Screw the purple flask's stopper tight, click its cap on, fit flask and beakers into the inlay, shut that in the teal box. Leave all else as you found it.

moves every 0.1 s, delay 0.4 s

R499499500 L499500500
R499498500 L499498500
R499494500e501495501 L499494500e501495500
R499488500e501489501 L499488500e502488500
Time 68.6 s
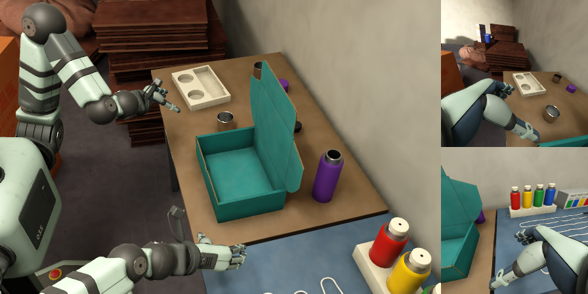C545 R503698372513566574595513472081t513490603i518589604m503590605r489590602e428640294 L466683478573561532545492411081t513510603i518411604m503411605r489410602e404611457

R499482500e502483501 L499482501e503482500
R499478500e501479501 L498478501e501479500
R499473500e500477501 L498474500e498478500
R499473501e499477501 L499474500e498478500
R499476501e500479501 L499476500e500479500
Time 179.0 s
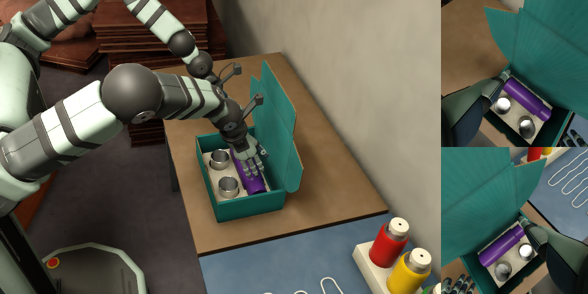C545 R518681440501558581545572448024t547587562i523620581m504628587r486621582e464592372 L511686456544556430482429432026t546413563i523379581m504371585r485378582e433593489

R498450509509496493500m500501498 L495480490497505482500
R498449508510496493500 L497486487499506481500
R499450510510496492500m500503497 L499494485501506481500
R505454516510496491500 L500497484501506482500
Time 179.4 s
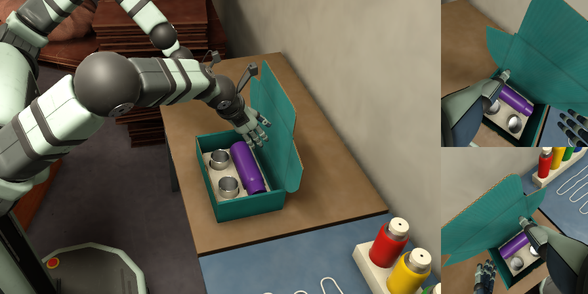C545 R518659444503547588556573460025t547587562i523620581m504628587r486621582e459584365 L509675453552539424459434438026t546413563i523379581m504371585r485378582e427590496

R511460524510494490500 L500498484501506482500
R520475528509494491500 L500498484501507482500
R527489530507496492500m500502497 L501498484502507481500
R534501529505497494500 L503500485502506481500
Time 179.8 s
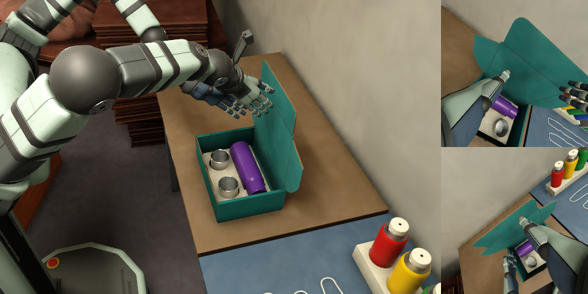C545 R518637449502533594566571473024t547587562i523620581m504628588r486621582e455580361 L508670448554524419437448442026t546413563i523379581m504371585r485378582e428595500

R535508527504498495500 L505502485502506482500
R523514519503499497500m500501498 L506504488502505487500
R507516509502500498500 L505503492501503492500
R490512499502500498500 L501500495500501495500
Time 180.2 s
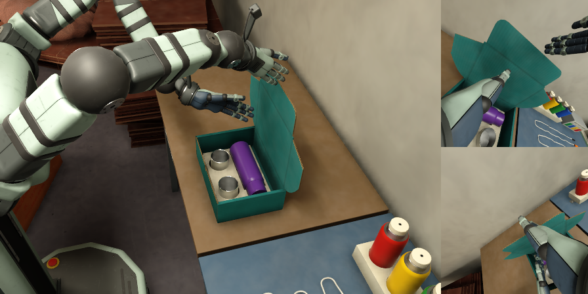C545 R528628461499523597576564486025t547587562i523620581m504629586r486621582e461587369 L509668441551511415421468448026t546413563i523379581m504371585r485378582e434606501

R478509494501500498500 L498499497
R473505491501500497500
R473505492501500496500e493487490
R474506492501500494500r499501499 L500500500
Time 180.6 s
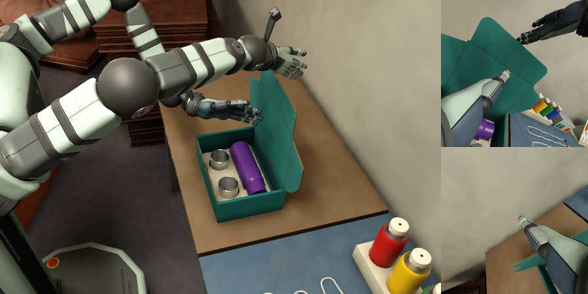C545 R536634468498520598578561490024t547587562i523620581m504627588r486621582e465594374 L512670437548504412414482452026t546413563i523379581m504371585r485378582e439614499

R474508493502500492500
R474510492503500490500
R474512492504500489500
R475515493504500487500r497500500
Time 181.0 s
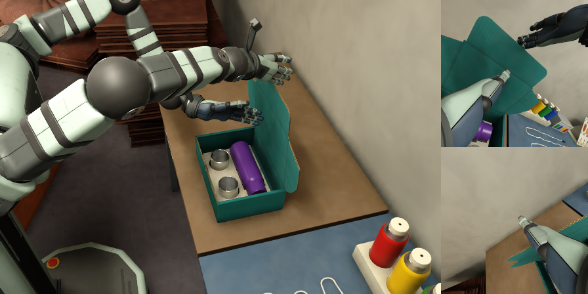C545 R526637465499518598582557491024t547587562i523620581m504627588r486621582e462588369 L511670437548504412414483452026t546413563i523379581m504371585r485378582e439614499

R476518493504500486500
R478521493505500485500
R480524494505500484500r495500500 L501501501
R484526495506500484500 L495508507500500502500
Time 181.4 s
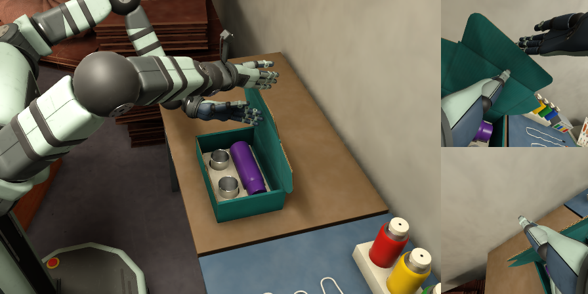C545 R515640463501514599590544493024t547587562i523620581m504627588r488622582e461586366 L511670437548504412414483452026t546413563i523379581m503371586r485378582e439614499

R488527496506500484500r494501499 L489514515500499505500
R492525497506500485500r494501498 L486514523499499506500
R495521498505499487500 L486510531499498505500
R496517498504499489500r496500499 L487507535499498505500e486495518
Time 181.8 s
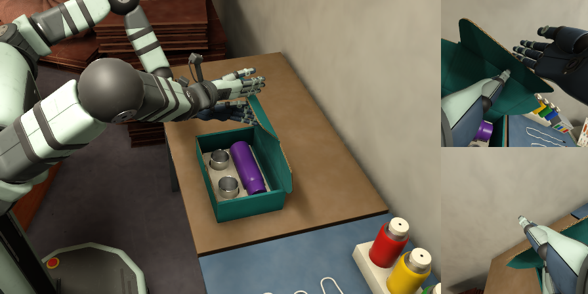C545 R506647460504508600598521494024t547587562i523620581m504627588r488622582e465592368 L511670437548504412414483452026t546413563i523379581m503371586r485378582e439615499

R496516498504499490500r497500499 L487504538499498506500e484492517
R496517499504500491500r497501497 L488503539499498506500
R497517499504499491500e510542509 L489503539499498506500
R499519499504499491500r498502496e511546500 L490501540499498505500
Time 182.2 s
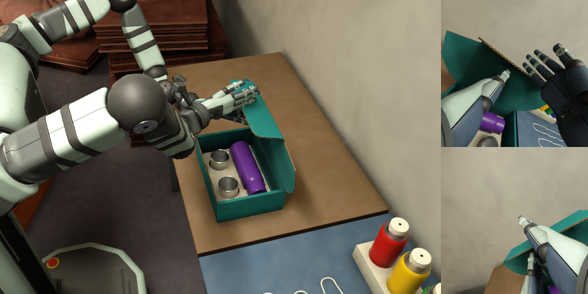C545 R504656459505501600600500495024t547587562i523620581m504627588r484621583e470604377 L506676448550507414417476450026t546413563i523379581m504371586r485378582e434614506

R501520498504499492500r498502496e510546494 L492497540499499505500
R502520498503500494500r499502495e506542493 L494496539499500504500
R504521497502500496500e506537491 L494494540499500504500
R506522497501500498500e503532488 L494495540499500504500
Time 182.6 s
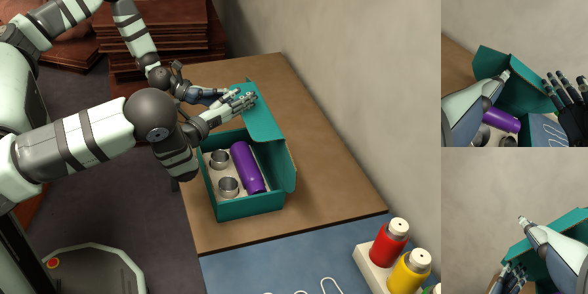C545 R503662459505497600599486495024t547587562i523620581m504627588r484620584e473620381 L501678465552510415421468448026t546413563i523379581m504371586r485378582e426610514

R506518496r494503494e502523485 L495495537499500504500
R501493492499500505500r493506492e506497473 L502496523
R494467486498500510500r489503496e505466463 L508498508
R495454477498500513500r492502499 L510499499
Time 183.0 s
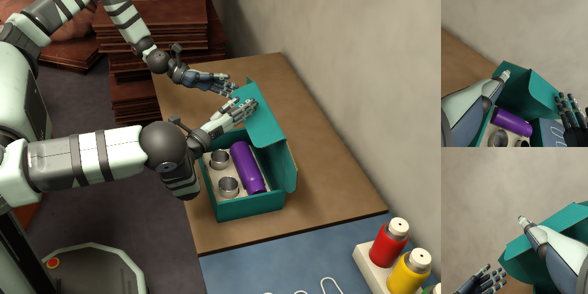C545 R504670459504494600597478495024t547587562i523620581m504628588r491619583e475634378 L499676482551511415423462448026t546413563i523379581m504371586r485378582e417607520

R501456468497500513500r492500501 L510498498
R508463460496500514500 L510499499
R513469456496499514500m500502498r497499501 L510499499
R516478452496499514500m500502497r503499503 L510499499
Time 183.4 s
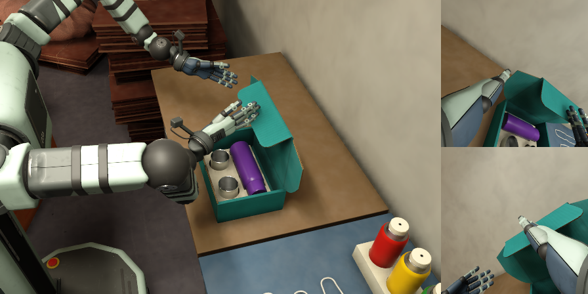C545 R504664455505496600599485495024t547587562i523620581m504628587r485623578e476624365 L501675491551512415424459449026t546413563i523379581m504371586r485378582e416607521

R517485449496500513500m500502498r505499503 L510499500
R517494447496500512500m500501498r505499503 L510499500
R517501448497500512500m500499500 L510499500
R521508453497500511500m500499501 L510500500
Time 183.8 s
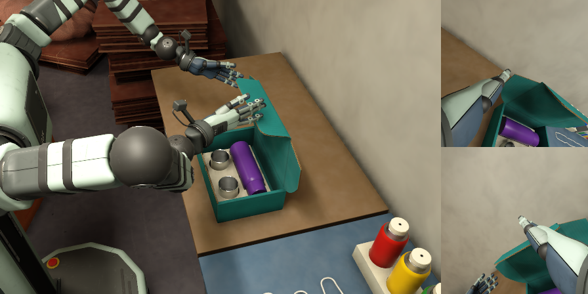C545 R508649439505502600600505495025t547587562i523620581m504628587r479623579e468601344 L505675490551512415424460449026t546413563i523379581m504371586r485378582e419608519

R524516462497500510500r501501499 L510500500
R529527475497500508500e510511505 L510499500
R533537485498500507500e521520516 L510499501
R535541491498500506500 L510500501
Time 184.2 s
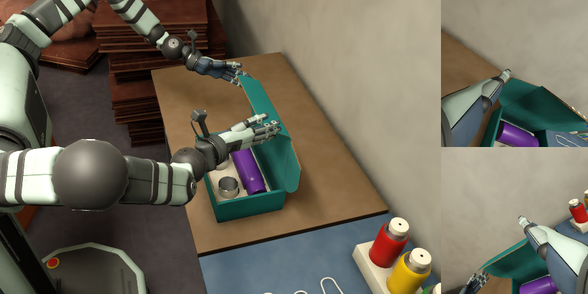C545 R515648417504507600597523494025t547587562i523620581m504629585r484622582e458596328 L510675491551512415424460449026t546413563i523379581m504371586r485378582e421610518

R535540493498500506500 L510500501
R532533506499500505500 L509499500
R527525518 L508498500
R515513517 L505499500
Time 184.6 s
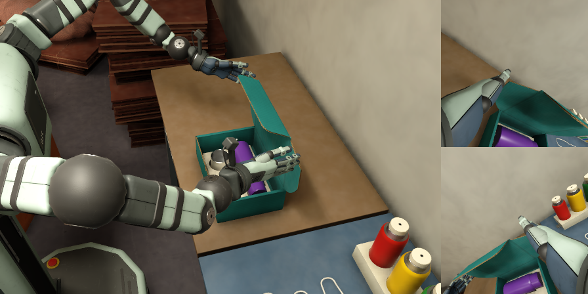C545 R528661407503511599594535494025t547587562i523620581m504629586r485623581e464603331 L515675491551512415424460449026t546413563i523379581m504371586r485378582e423611517

R505504508
hold
hold
R510504508500499500500 L512503499
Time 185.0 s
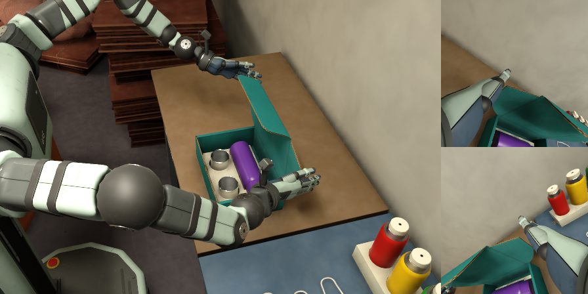C545 R541674410501512599591540494025t547587562i523620581m504629586r485623581e472614340 L519675491551512415424460449026t546413563i523379581m504371586r485378582e425613515

R522509518501498500500 L527508499500501499500
R527512524501497499500 L533512498500502499500
R523511522501498499500 L529510497499502499500
R510505518501499499500 L517504492
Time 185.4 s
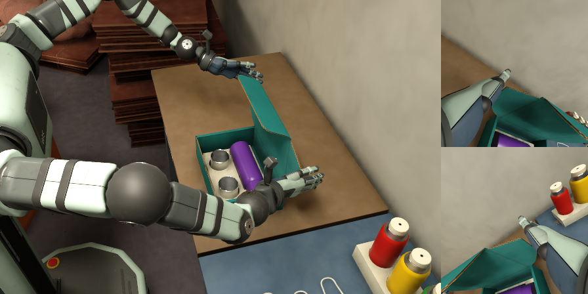C545 R542675411502512599592540493025t547587562i523620581m504629586r485623581e473616342 L519675491551512415424460449026t546413563i523379581m504371586r485378582e427614515

R497500512 L504500488500500499500
R489499507 L494499488
R486502503 L490502490
R486505501t501500500 L489505490
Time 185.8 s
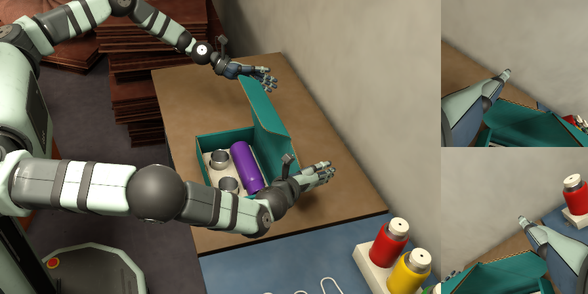C545 R552680420498511599592539497025t547587562i523620581m504629586r485623581e476627351 L532680490549511413422460451026t546413563i523379581m504371586r485378582e433625510

R485507502 L489507489
R483509502t499500500 L487509487500500500500
R481511502500501501500 L486511484500499500500t499499499
R477510503500504500500 L483511481501497501500
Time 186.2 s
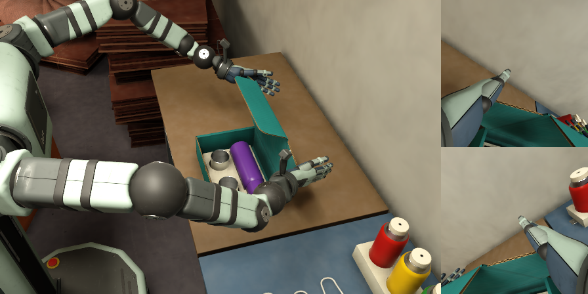C545 R549680423499511599592538497025t547587562i523620581m504629586r485623581e476625350 L530680487549511414422461451026t547413563i523379581m504371586r485378582e433623510

R474508507499505499500 L482511476501495501500
R473507512498507499500 L483510474502493501500
R475507515497508499500t499501500 L486510473503492501500
R478506519497510499500 L491509472504490501500t499500501
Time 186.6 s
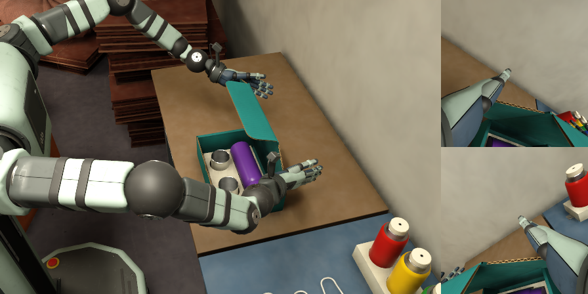C545 R542683422499512599592539496025t546587562i523620581m504629586r485623581e475622349 L525683484551512415423461449026t548413562i523379581m504371586r485378582e432620511

R481506521496511498500 L495508472504489500500t499500501
R482505519497512494500t501500500 L496506475505489495500
R483505514499510488500 L494506480506491490500e516513481
R482509507502506484500 L489509486506494485500t500500501
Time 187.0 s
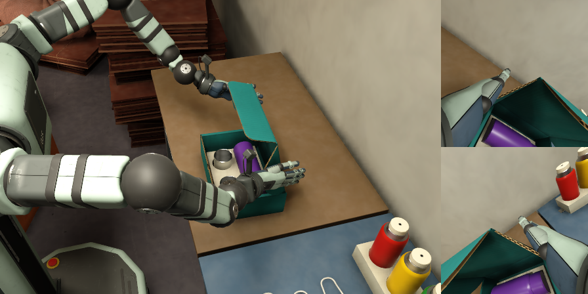C545 R532686427510516598592537485025t546587562i523620581m504629586r485623581e475618351 L519686474559516421429462440025t547412562i523379581m504371586r485378582e433615508

R482513502505502483500t501499501 L485512489506498483500t500501501
R481517499505499483500 L483516490505502482500t500501502
R479519497505497484500 L481518490504505483500t504503502
R477520496504496490500 L479519489503505490500t504504504e502550493
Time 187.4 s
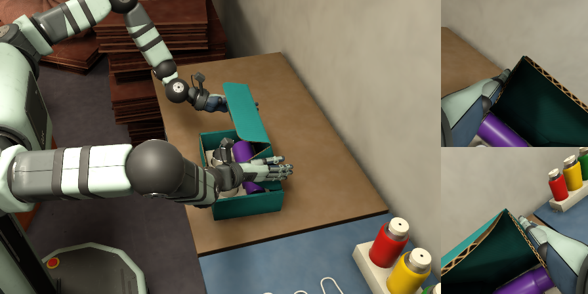C545 R527688433526516595592526470024t546588561i523620581m504629586r485623581e476622359 L517689466571516432436474428024t545411561i523379581m504371586r485378582e439619501

R477520496502495496500t497500503 L478519489502505496500t500502504i500501500e493539507
R478519496499494498500e497526495 L479518491502506499500t500503504e490527513
R481519496497493499500t495500503r499498502e498520487 L482517492504508501500t500503505e491518511
R488514495492491498500r498498502e500506482 L488513495509510502500i499501501e492503513
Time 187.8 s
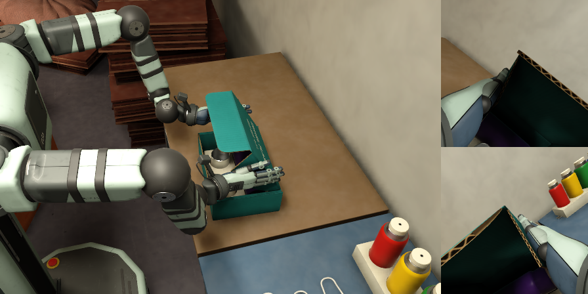C545 R520695431527504596596506473025t550587561i523620581m504629586r485623581e477639368 L510695465572503431431493428023t546411559i523378580m504371586r485378582e443639495

R493509495488488497500e502493481 L492508498514513504500t499503506i499500500e491490518
R495507494485486497500t497500502r498497503e503484486 L494506501516514505500t499503506i499501500e491482519
R495506494484486497500t497500502r499496504 L494505501516514506500i499500499e494479514
R496506493484487496500m498498502r499496504 L495505501517514506500t499503507i499501500
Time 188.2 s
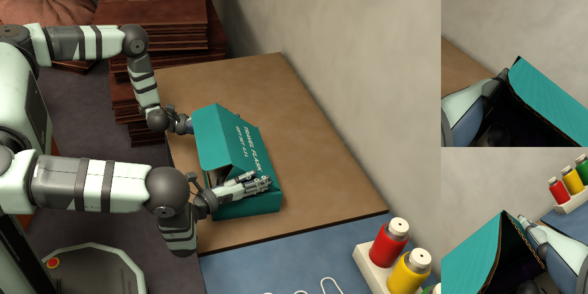C545 R513702428520506598598502480026t548587562i523620581m505630585r486625578e476646363 L502702463567505426426496432024t546411560i523379581m504371586r485378582e439646500

R497505493484486496500 L495504502517515506500t500504507i499500499
R498504493485486497500m498497503r500497504 L495504502517515506500t502505506i500499498
R499503492484486497500r501497504 L495503502517515506500t502504505i501499497
R500503492484486496500 L496503503517515506500t504505506i501499497
